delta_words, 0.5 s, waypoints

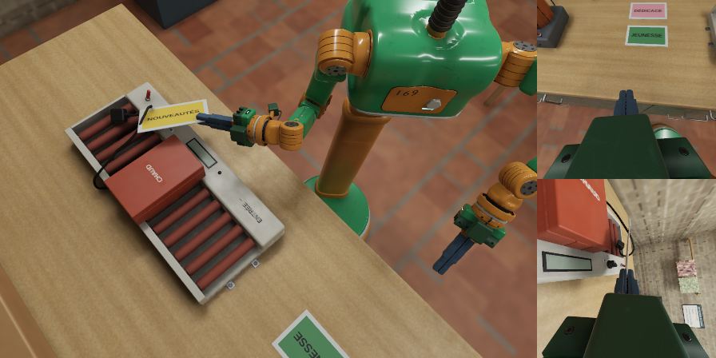R -132 745 513, -90 26 35, -10 -91 41, 1. L 386 762 169, -39 76 -52, -79 1 61, 0. Camera 892, 3 90 43, 100 -4 0

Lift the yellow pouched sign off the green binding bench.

R right 28 up 2 away 5 tipaway 6 cw 2 tipleft 2 close 1 L right 1 tipaway 0 open 5
